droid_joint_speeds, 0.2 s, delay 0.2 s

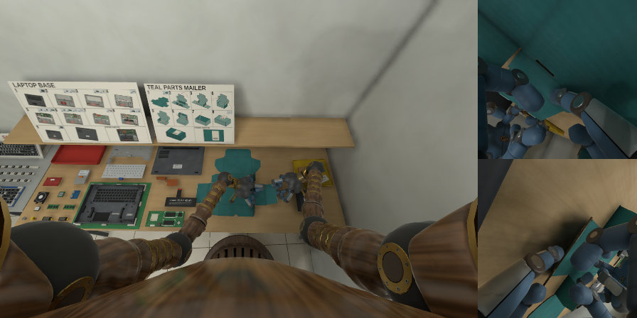R joints 12 10 11 60 28 -98 -109, 478 -237 26, -21 62 -75, 20 78 59, 15, tips 0 0 179, 34 0 132, 0 34 132, -34 0 132. L joints -23 2 0 67 44 -60 -87, 481 -109 14, 0 -65 -76, 1 76 -65, 12, tips 0 -3 176, 34 0 132, 0 -34 132, -34 0 132. Torso joints 661. Base. Head 0 60. Camera 99 -1 1109, 50 0 -87, 0 -100 0

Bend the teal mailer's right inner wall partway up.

[-0.11, -0.11, -0.02, 0.22, 0.22, -0.07, 0.18, 0.93, 0.000, 0.000, 0.000, 0.000, 0.000, 0.000, 0.000, 0.000, 0.000, 0.000, 0.000, 0.000, 0.00, 0.00, 0.00, 0.00, 0.00, 0.00, 0.00, 0.79, 0.000, 0.000, 0.000, 0.000, 0.000, 0.000, 0.000, 0.000, 0.000, 0.000, 0.000, 0.000, 0.000, 0.000, 0.000, 0.00, 0.00, 0.00]
